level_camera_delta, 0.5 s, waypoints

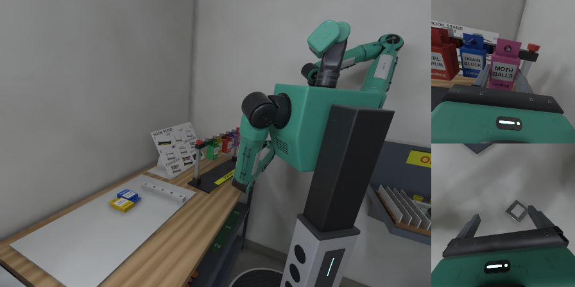R 615 57 1165, 69 58 44, -67 74 8, 110. L 214 391 1307, -83 0 56, 56 0 83, 55. Base. Camera 608, 3 31 95, 100 -9 0

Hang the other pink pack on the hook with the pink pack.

R500500500500500500500 L487507509500500500498 B500500500
